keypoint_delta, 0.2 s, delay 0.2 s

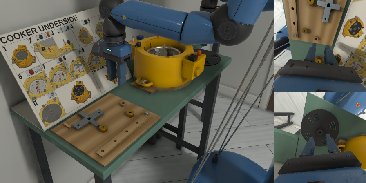R 298 446 1117, 0 100 0, -12 0 -99, 42. L -67 420 735, 1 100 1, -78 1 63, 31. Base. Camera 520, 0 54 84, 100 0 0

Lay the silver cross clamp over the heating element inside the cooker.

L448530436494500501500501494 B500500500
